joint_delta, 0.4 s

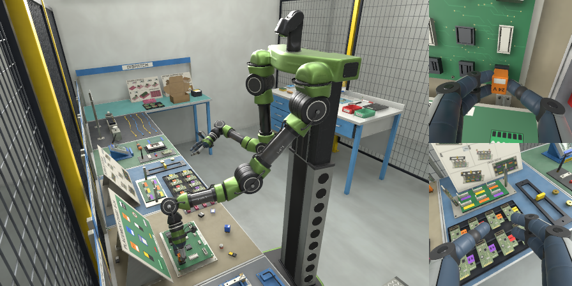R joints 55 -14 119 64 -95 39, 439 -429 1073, 80 -18 -57, -23 -97 0, 30, tips 0 -24 145, 12 23 146, -12 23 146. L joints -5 34 49 -35 -94 -74, 648 226 930, 1 -6 -100, -18 98 -6, 14, tips 0 15 144, 12 -17 146, -12 -17 146. Torso joints 780. Base. Camera 701 1094 1866, -23 -87 -43, -96 28 -5

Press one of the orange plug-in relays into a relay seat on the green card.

R498500500499501501501t500500500i500500501m500500501 L501509467501520515486t500473486i500524489m500524489
